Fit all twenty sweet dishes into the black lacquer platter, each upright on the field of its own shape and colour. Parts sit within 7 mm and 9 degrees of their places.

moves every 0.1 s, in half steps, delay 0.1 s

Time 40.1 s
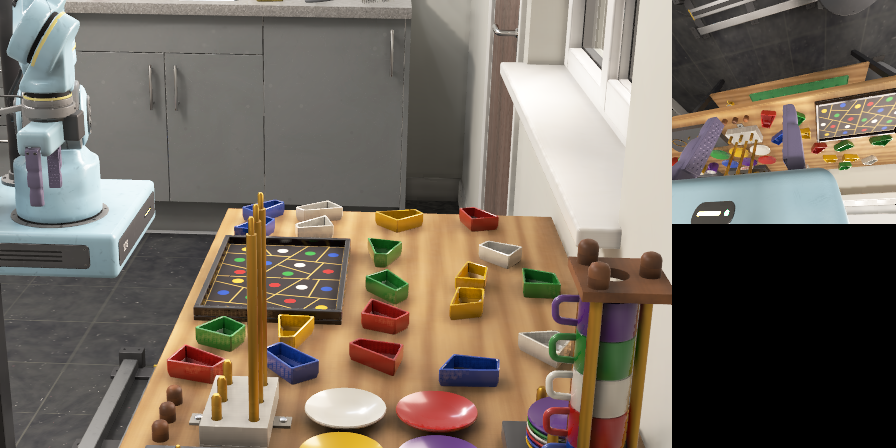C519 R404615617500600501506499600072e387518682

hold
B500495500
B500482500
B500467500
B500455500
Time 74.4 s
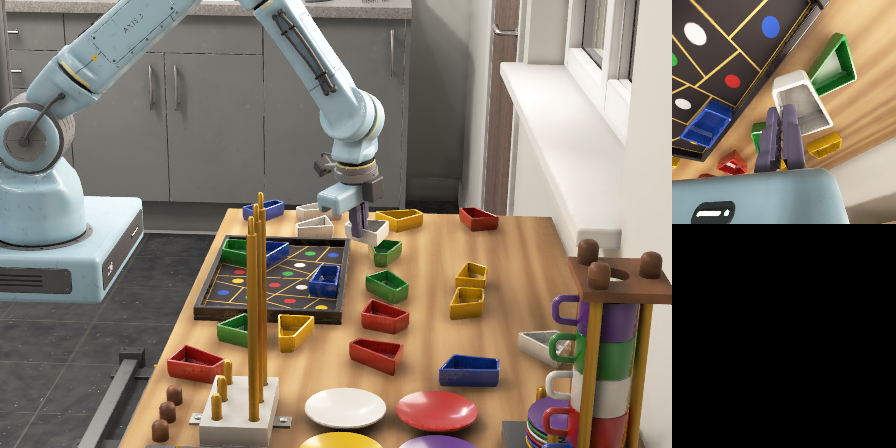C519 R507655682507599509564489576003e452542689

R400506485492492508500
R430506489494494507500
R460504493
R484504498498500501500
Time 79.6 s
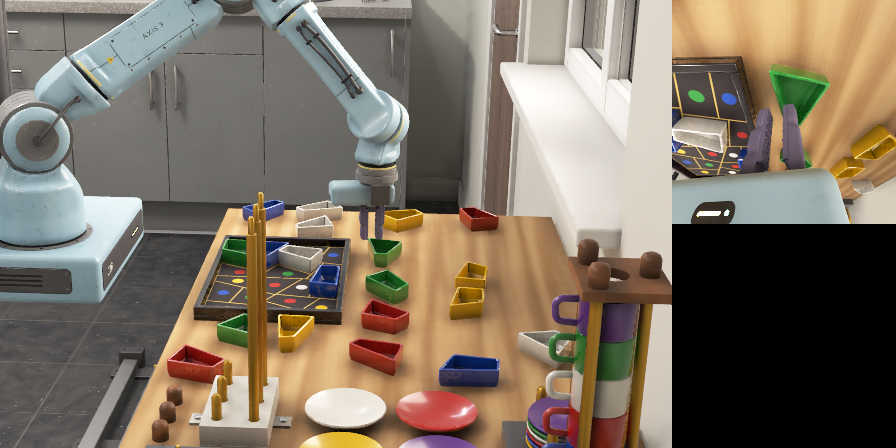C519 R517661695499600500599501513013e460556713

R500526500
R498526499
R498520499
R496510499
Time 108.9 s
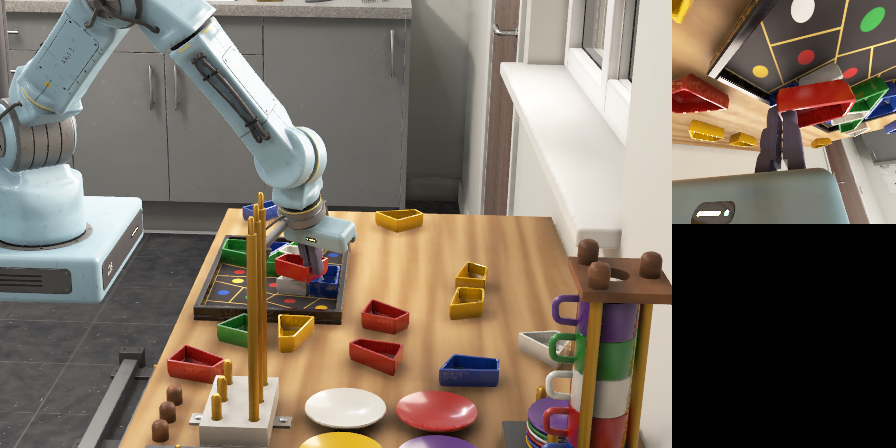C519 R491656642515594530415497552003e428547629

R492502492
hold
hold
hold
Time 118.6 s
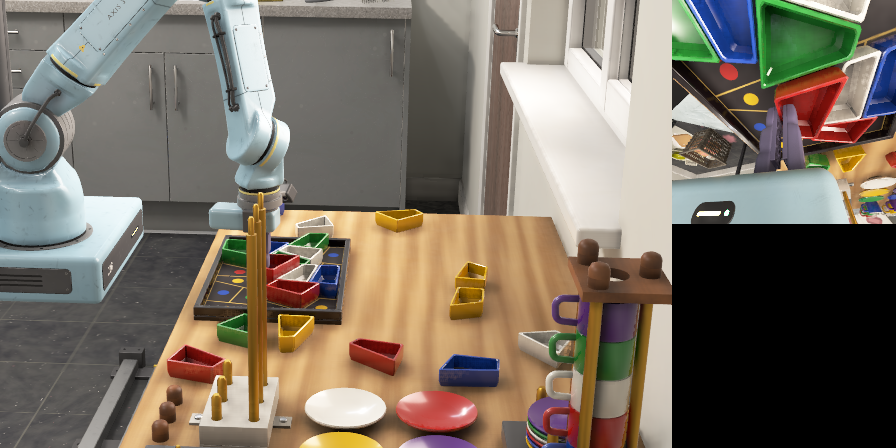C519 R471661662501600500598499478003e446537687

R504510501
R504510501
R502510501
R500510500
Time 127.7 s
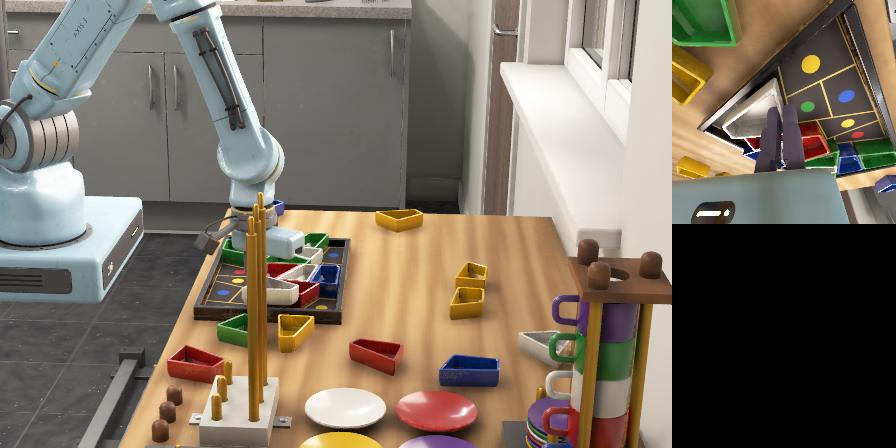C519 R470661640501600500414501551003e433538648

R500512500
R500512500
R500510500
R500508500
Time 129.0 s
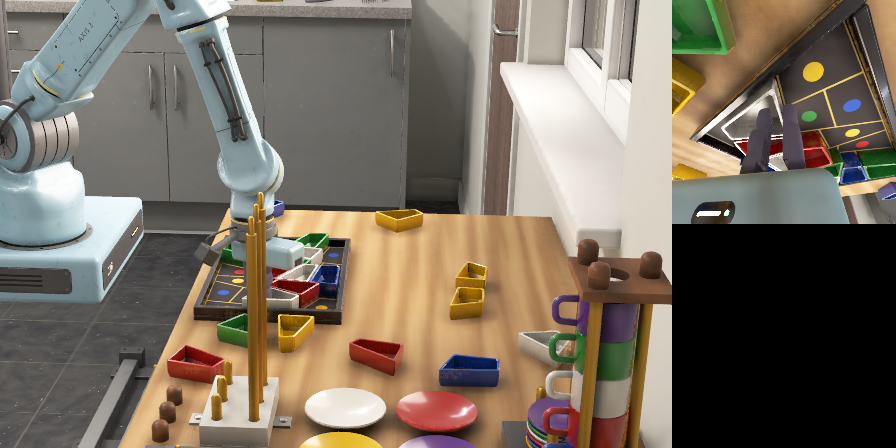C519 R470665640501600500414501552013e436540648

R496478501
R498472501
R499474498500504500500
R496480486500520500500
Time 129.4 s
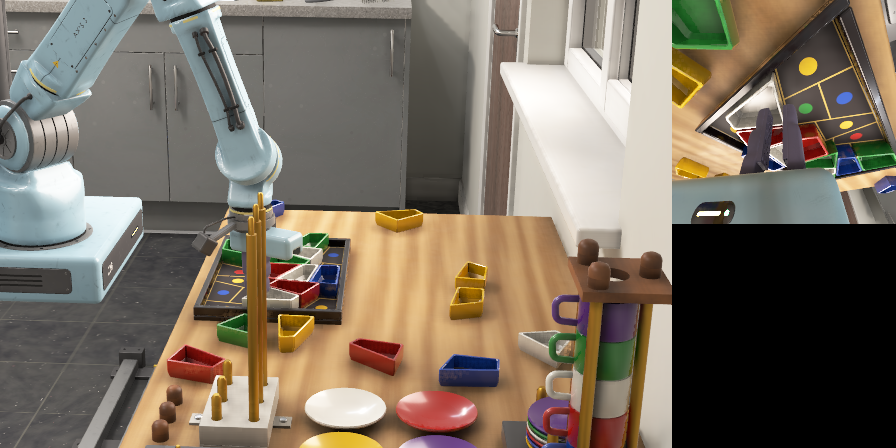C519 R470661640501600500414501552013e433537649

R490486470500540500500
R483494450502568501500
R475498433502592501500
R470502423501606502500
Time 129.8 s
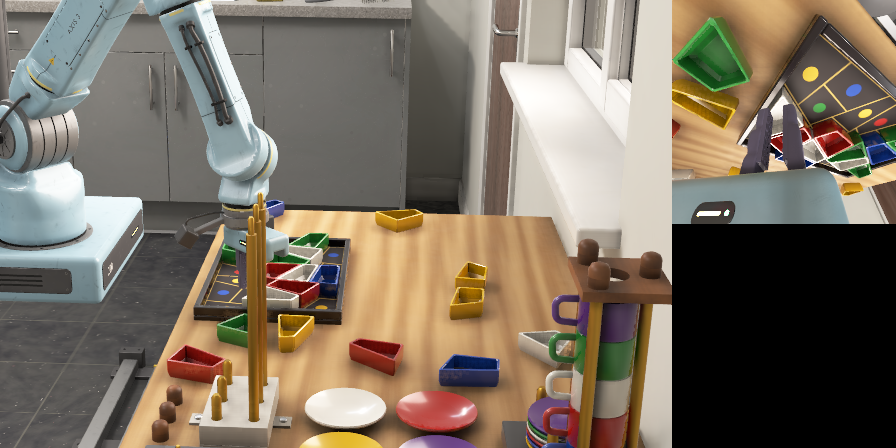C519 R467658632501600500441501581013e430536648

R469500419499612502500
R470500415500600500500
R470500415500580500500
R470502415500550500500
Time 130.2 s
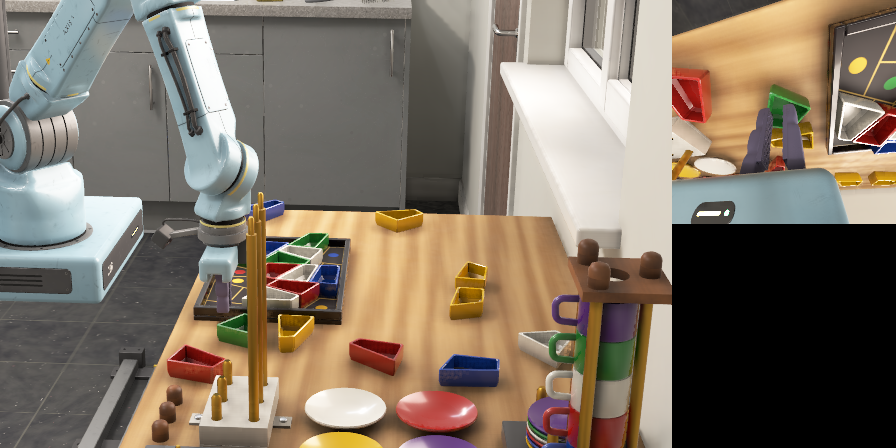C519 R460658614500600500514500599013e429537644

R469502417500526500500
R467504416502510501500
R471506419
R476508431
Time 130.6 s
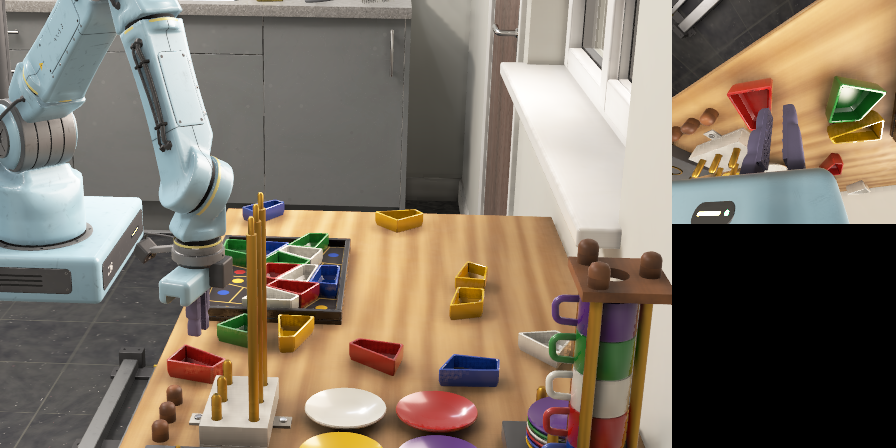C519 R454659595500600501533499595013e426541635

R480508445
R485508465
R492506483
hold
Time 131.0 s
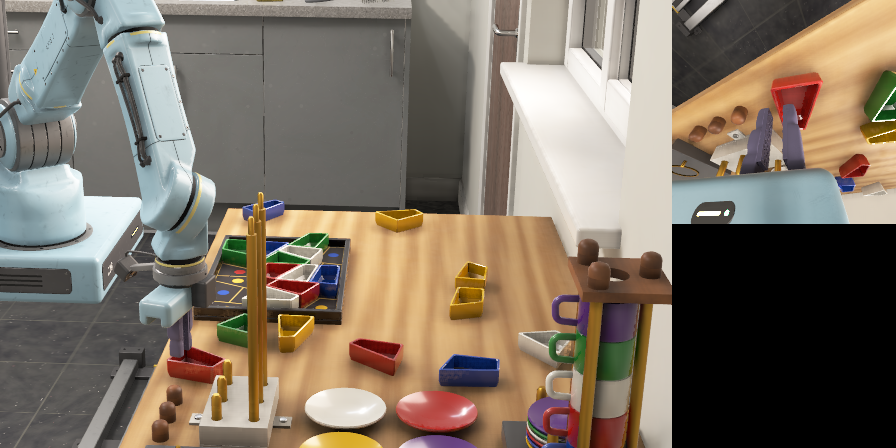C519 R450661585500600501532499595013e423545627

R501500498
hold
hold
R500510500
R502520499
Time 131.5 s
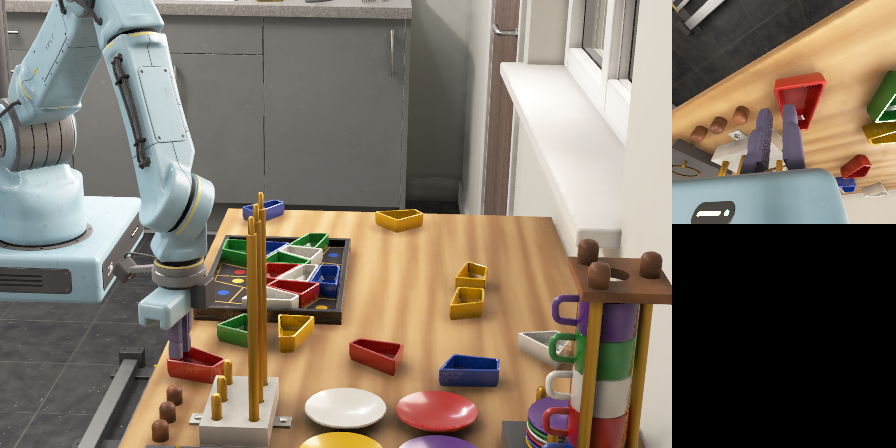C519 R450661585500600501532499595013e423546627

R502524499
R500522500
R498516499
R499510496
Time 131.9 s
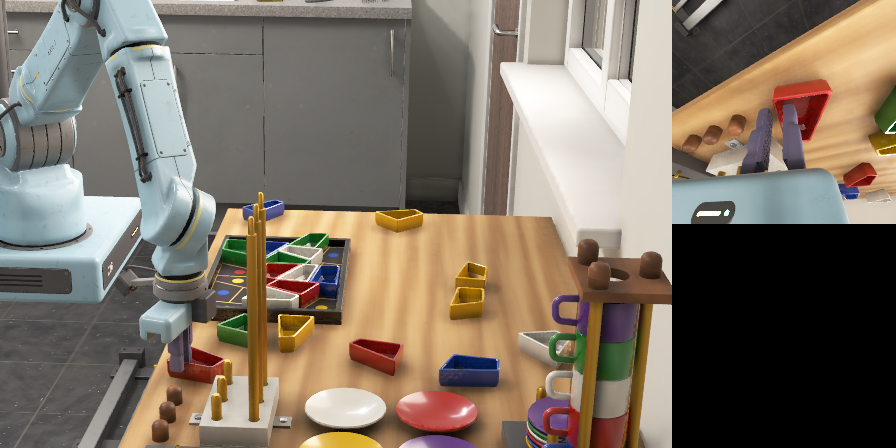C519 R450666585500600501532499595013e424549625

hold
hold
R498500499500500500487
hold
R500500500
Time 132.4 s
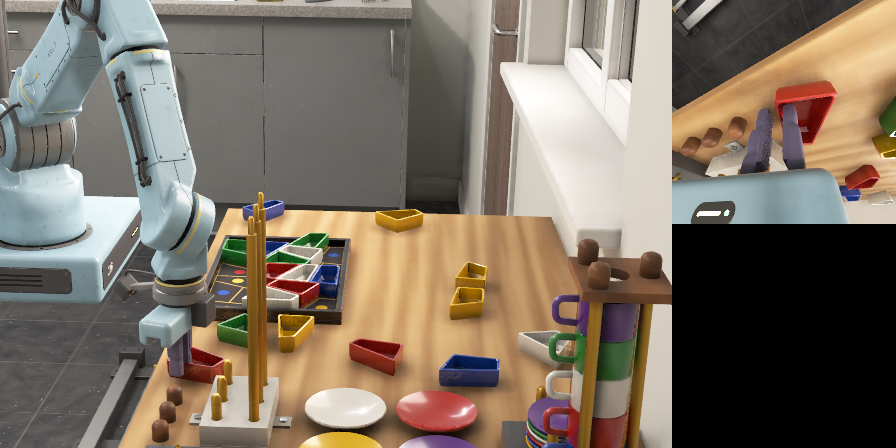C519 R450667584500600501532499595013e424550624

hold
hold
R500500500
hold
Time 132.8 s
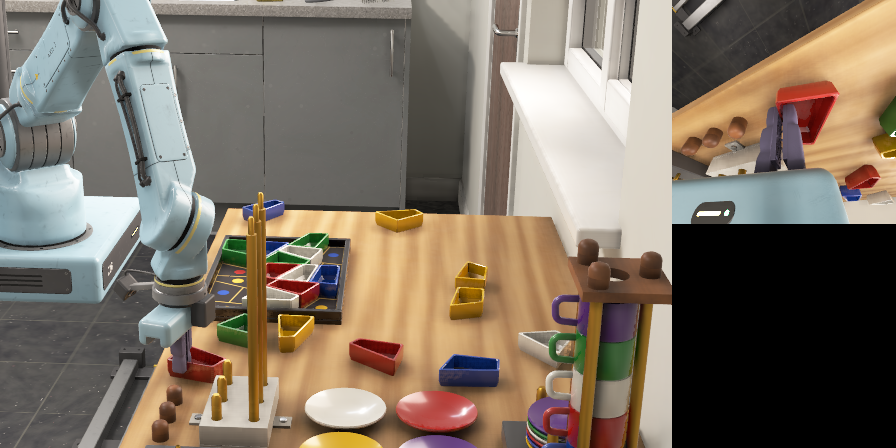C519 R450667584500600501532499595003e424550624

hold
R500484500
R500468500
R499458502
R503458505
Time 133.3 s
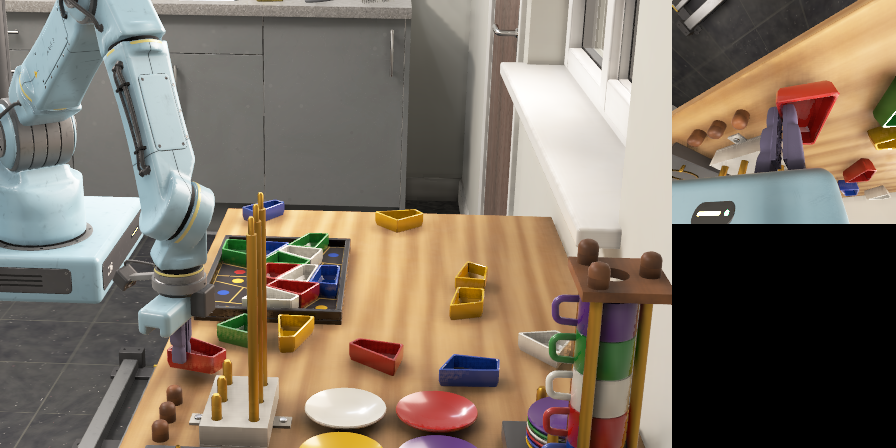C519 R450662584500600501532499595003e423547625

R512462516
R522472533
R535484560
R548492582
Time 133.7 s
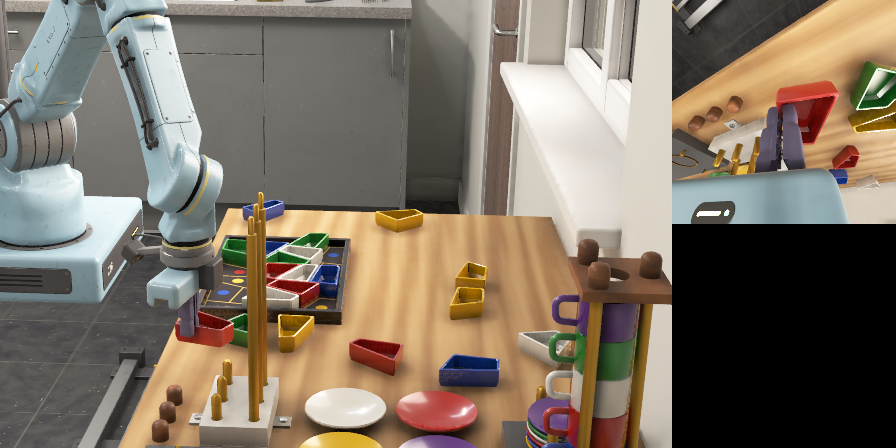C519 R453655589500600501532499595003e423542631

R559496593
R562500598502500499500
R563500603502496499500
R561500602502488499500
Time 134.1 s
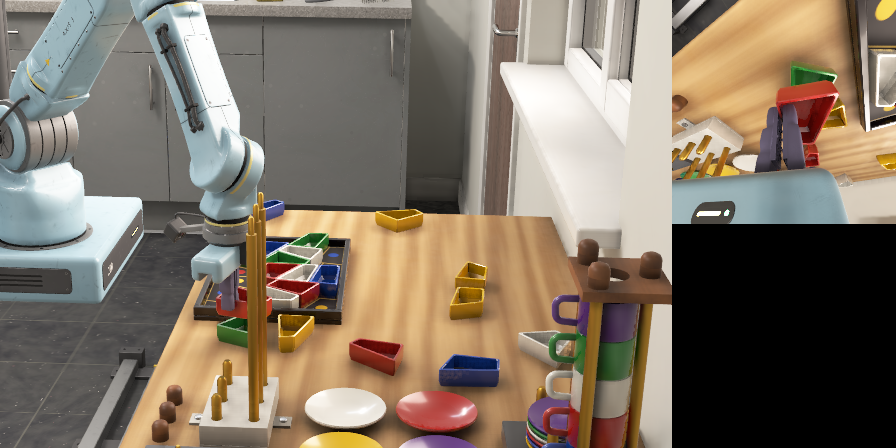C519 R465655610500600501532499595003e430539642

R563500603502468499500
R561500600500446500500
R563500601500420500500
R561500600500402500500
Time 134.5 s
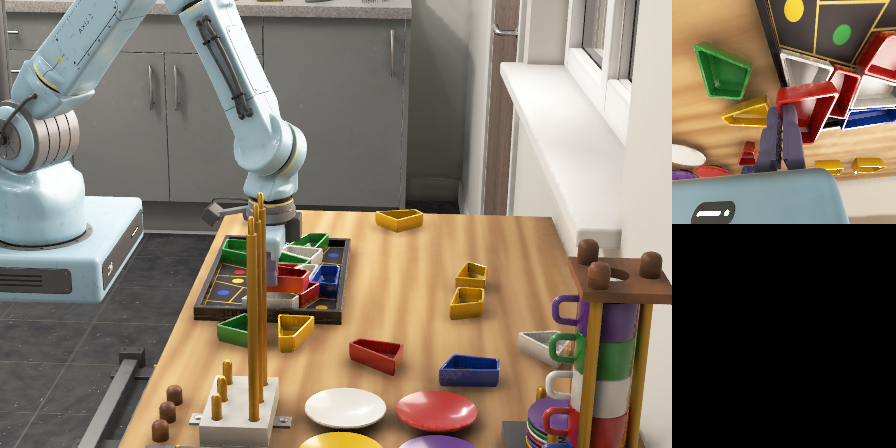C519 R479655632499600502501498600003e436537653

R561500600502390501500
R561500600502388501500
R561502602502388499500e532516528
R558504597501392498500e536520529
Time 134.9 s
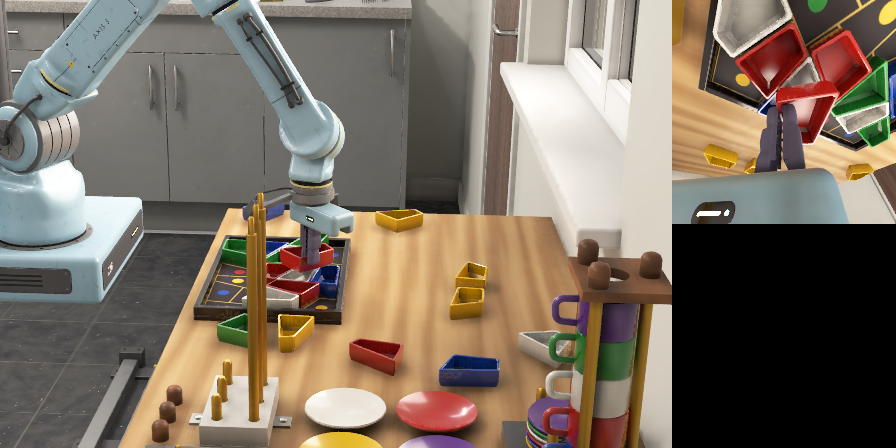C519 R492655654497600502427497569003e442539658

R551506585500406500500e532522519
R541506568500426500500
R526504542500454500500
R513502520500476500500
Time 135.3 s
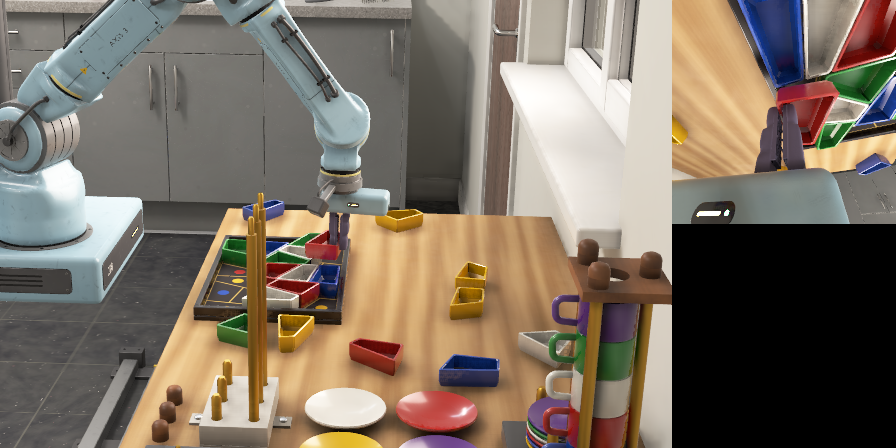C519 R502656671497600500401497511003e449544663

R505502505500492500500
hold
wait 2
R500502500
R501508498
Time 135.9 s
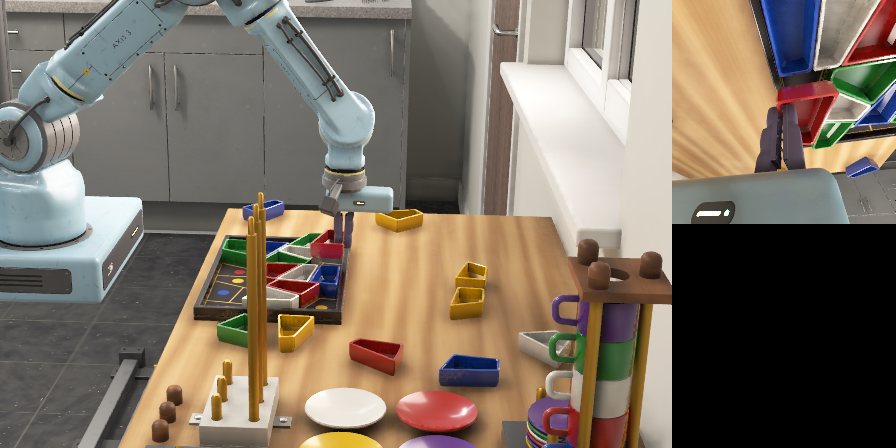C519 R503656672497600500400497505003e450545664

R501512498500498500500
R501512498
R498510499
R496508499
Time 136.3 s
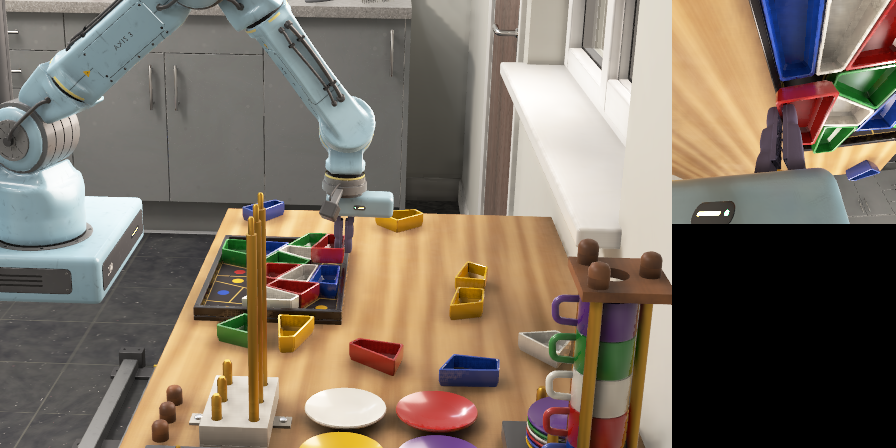C519 R503658672497600500400497504003e451546664

R494508498
R495508496
R497508497
R498508499
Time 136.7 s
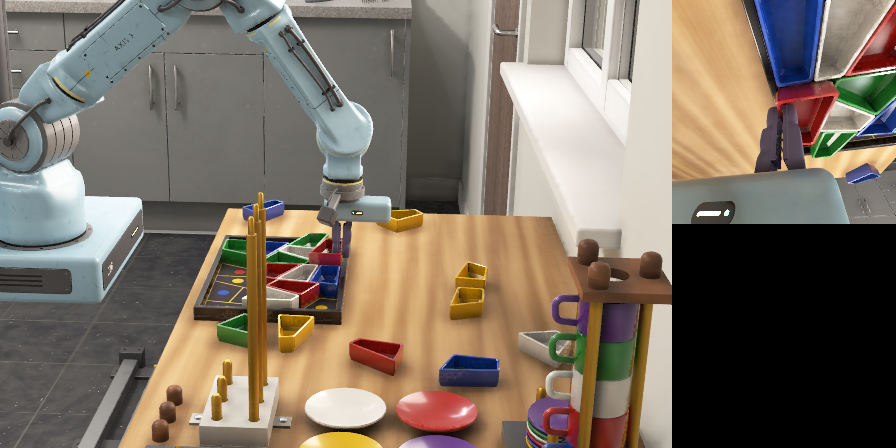C519 R502660672497600500400497504003e452547663

R498510501
R500512500
R500512500
R500510500
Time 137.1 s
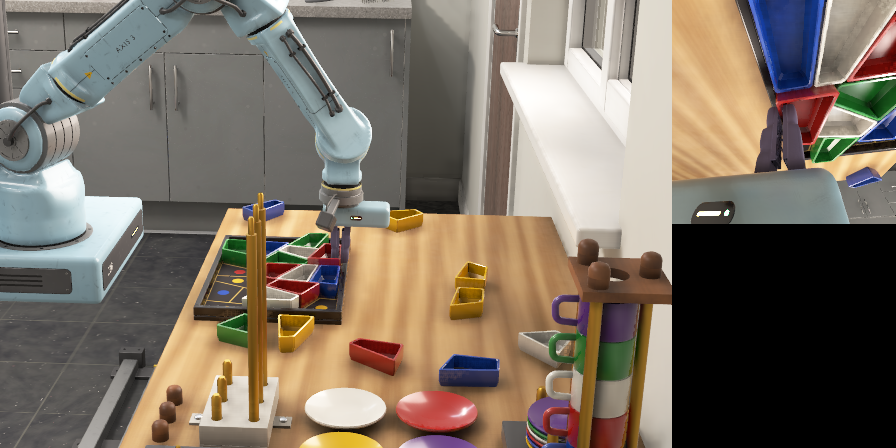C519 R502663671497600500400497504003e453548663

R500508500
R500506500
R500506500
hold
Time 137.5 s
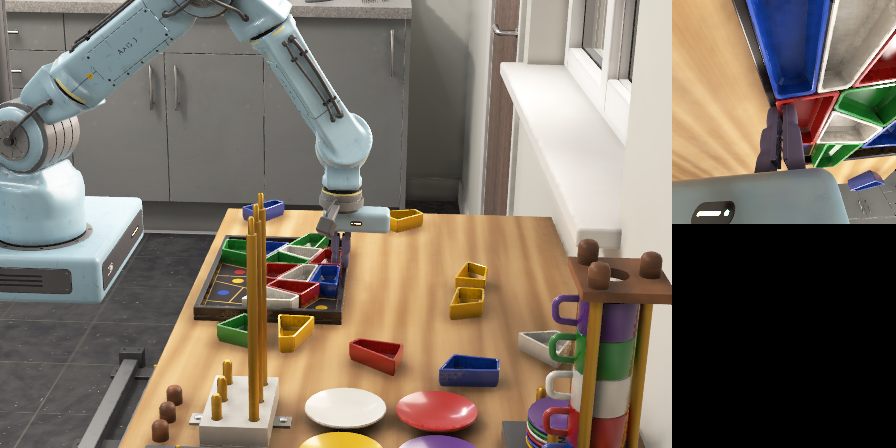C519 R502664671497600500400497504003e454549663

R500502500500500500510
R500502500500500500507
R500500500
hold
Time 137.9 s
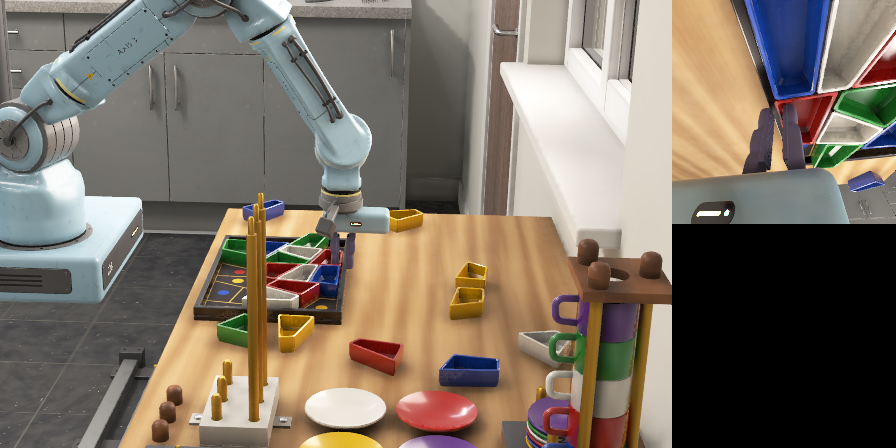C519 R502665671497600500400497504012e454549663

hold
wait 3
R498490499
R496480501
R498474501
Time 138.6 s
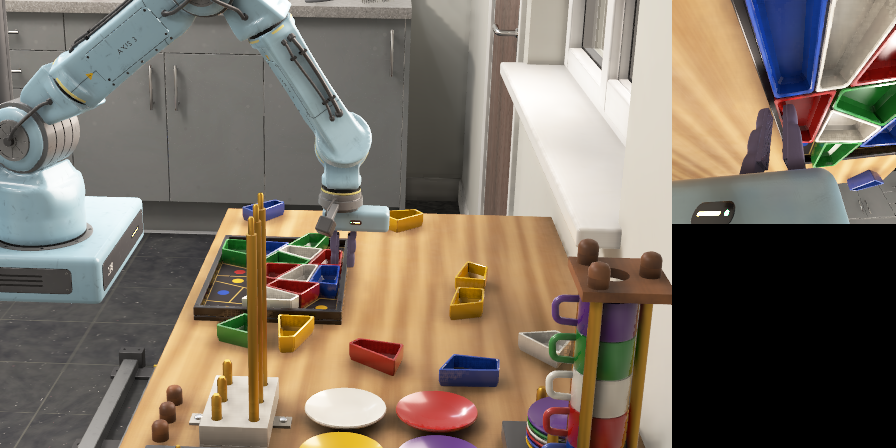C519 R501663671497600500400497504013e453549663

R501474504500502500500
R511480520500508500500
R520486539500514500500
R536496566500524500500
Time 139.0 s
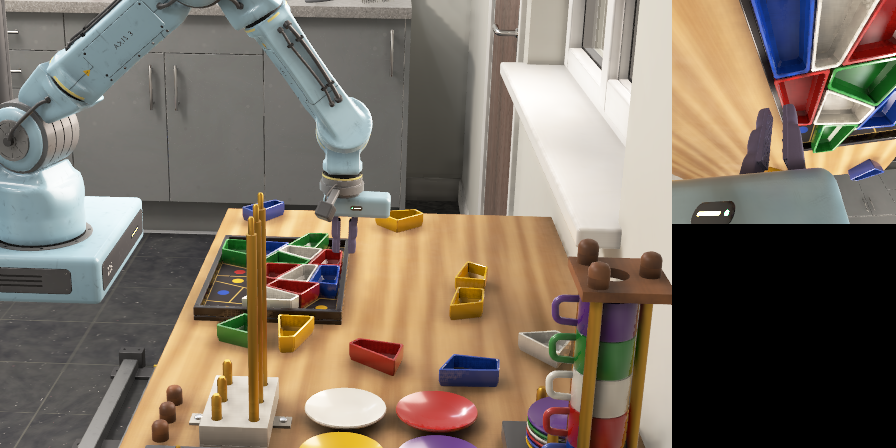C519 R503658674497600500400497508013e451546665

R548500590501534498500
R557500609500542500500
R558500612498544499500
R561500615499544498500
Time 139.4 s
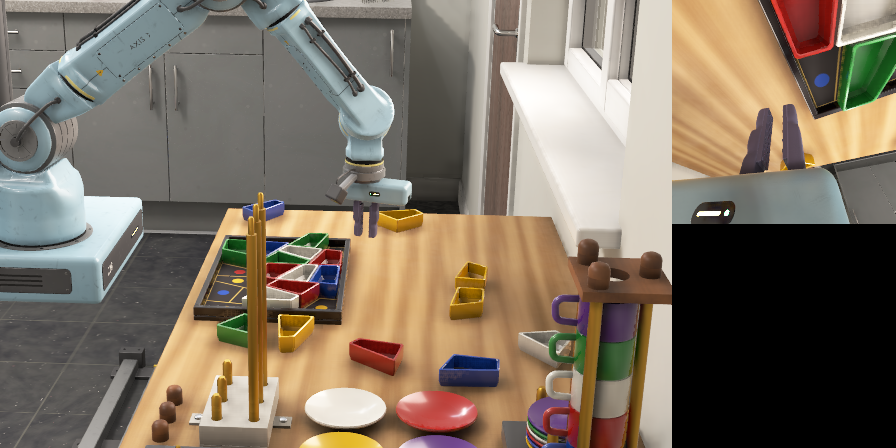C519 R513658694498600501406497534013e457549677

R560502614501544498500
R558504612501542498500
R558508612500542500500
R548508594498536499500
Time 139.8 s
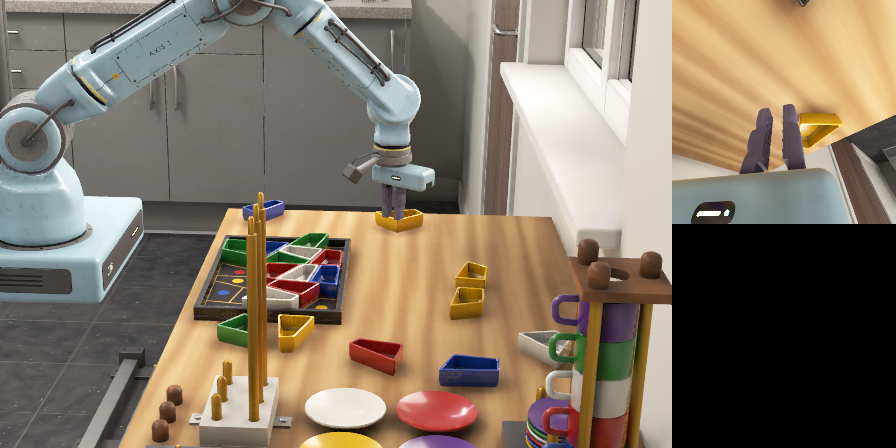C519 R526659719499600500422499563013e464557696

R540508573499528498500
R524506546501518498500
R514506525500510500500
R505504505500504500500
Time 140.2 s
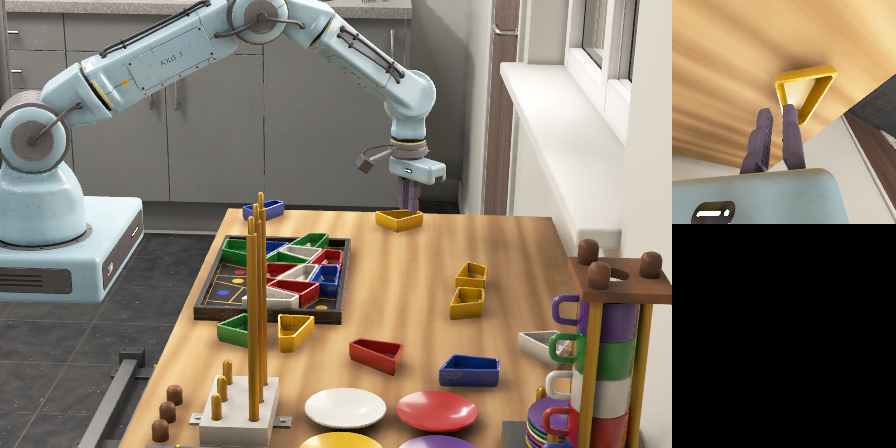C519 R533660733499600500435499576013e468567709

hold
hold
R500500500
hold
R500510500
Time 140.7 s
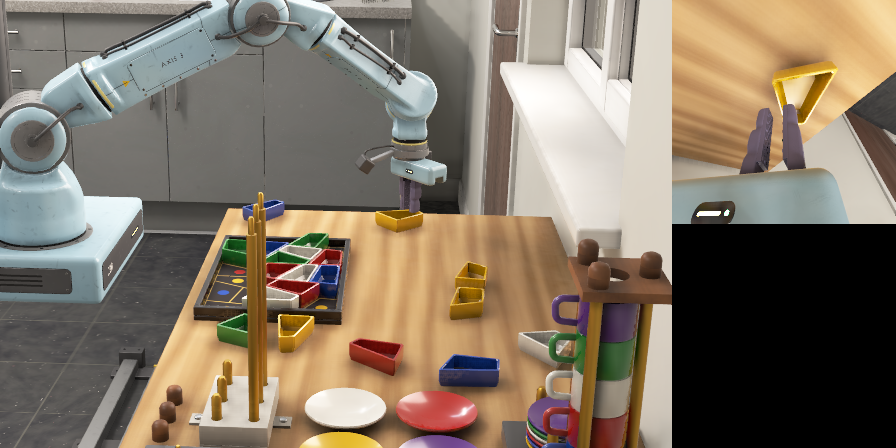C519 R534661734499600500436500577013e468568710

R500520500
R500524500
R501522498
R503516497
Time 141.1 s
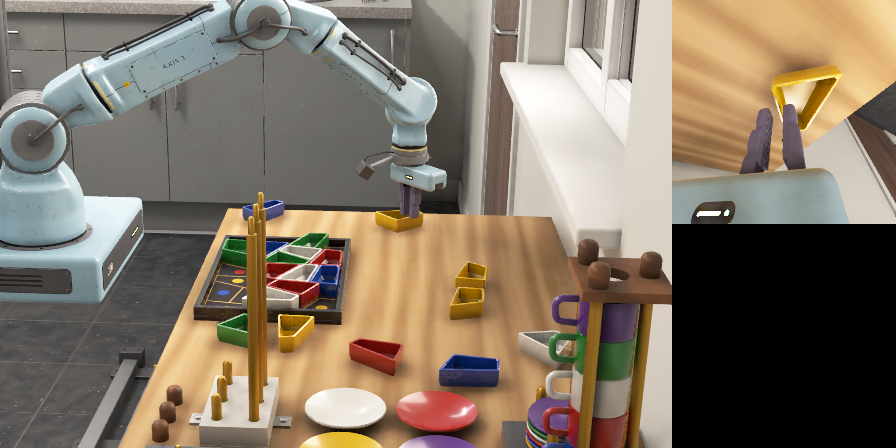C519 R534664734499600500436500577013e469570710

R503510497
hold
hold
R500500500500500500487
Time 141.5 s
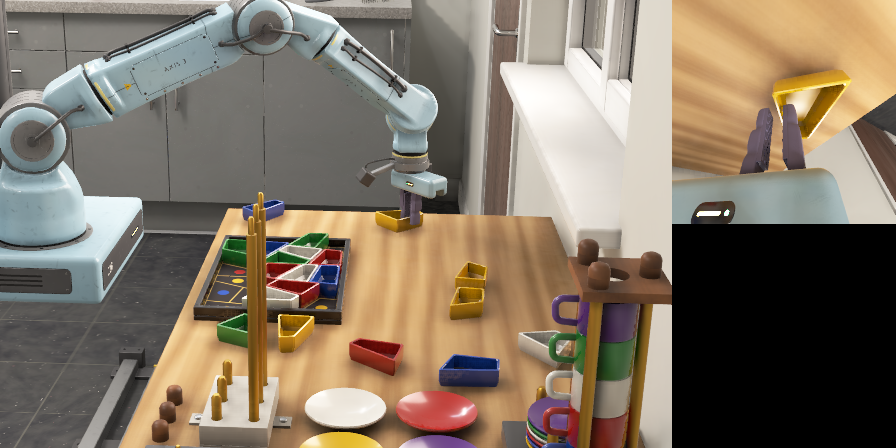C519 R534666733499600500436500577013e470572710

hold
hold
hold
hold
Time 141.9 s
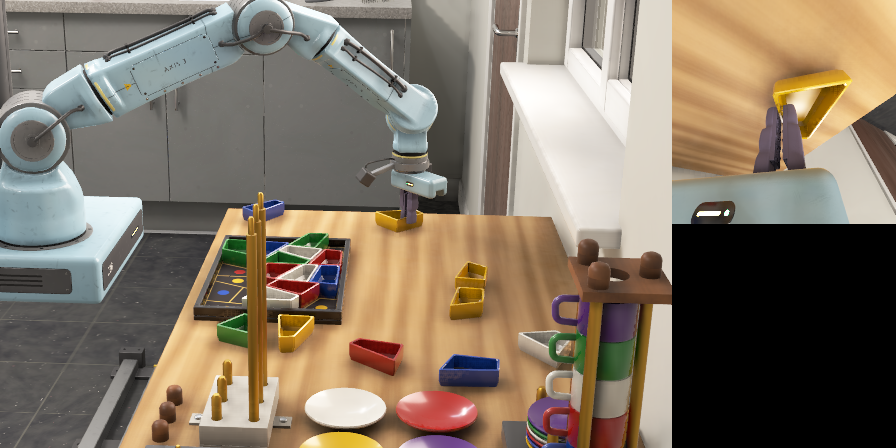C519 R534666733499600500436500577004e470572710

hold
R500484500
R500468500
R501456498
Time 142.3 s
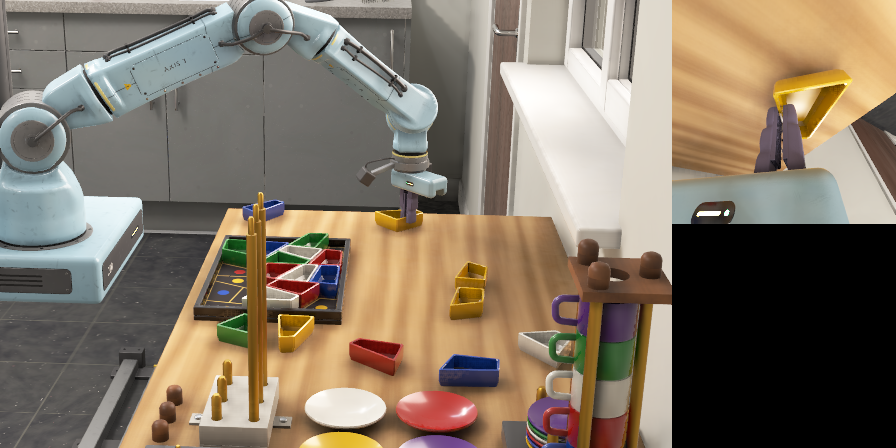C519 R534665733499600500436499577003e470571709

R499456496
R493462481500496500500
R486470461500490500500
R477482433502484501500
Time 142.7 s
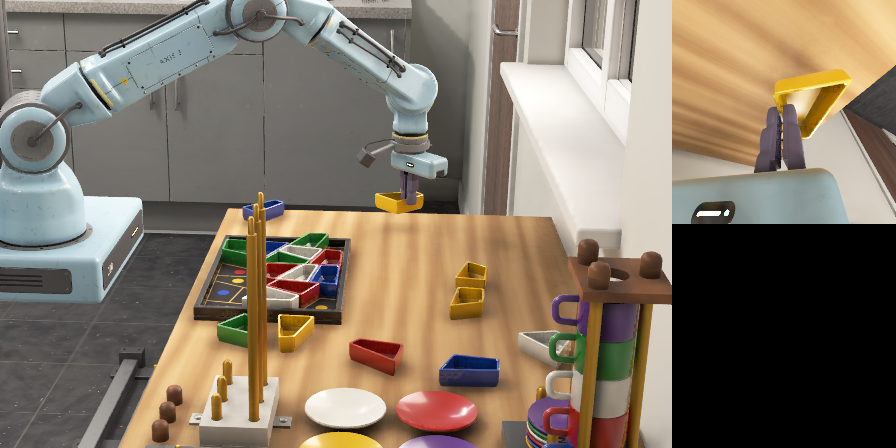C519 R533656731499600500435500576003e467565708

R469492410502478501500
R464498397500474500500
R462498390499474502500
R460500389501474502500
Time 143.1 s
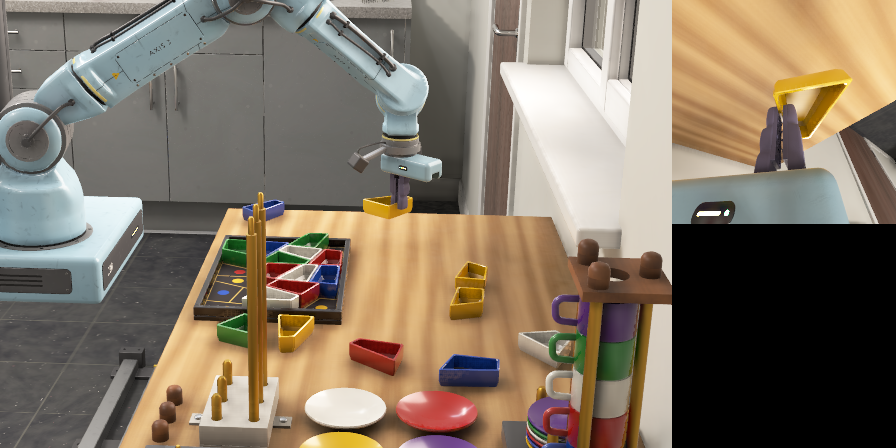C519 R527654713499600500424499565003e463556695

R459500387502472501500
R459500387500472500500
R460500389499472502500
R460500389499472502500
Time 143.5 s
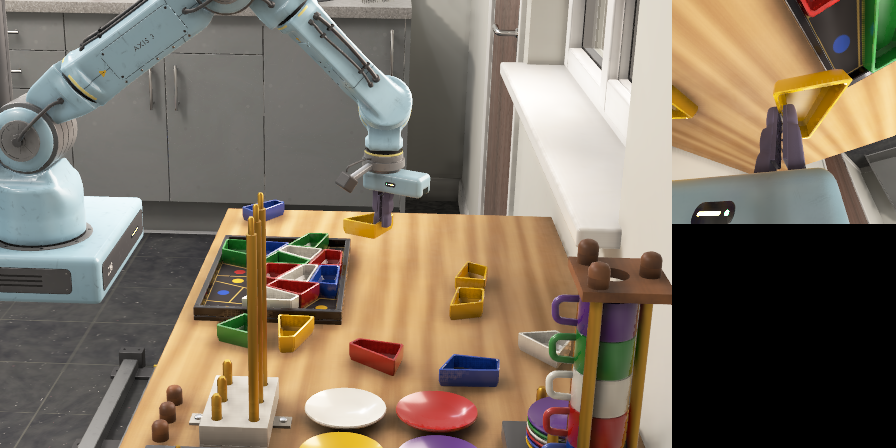C519 R519654689499600501412498548003e458550679

R460500389500474500500
R461498387500474500500
R462500390499474502500
R462504390499474502500
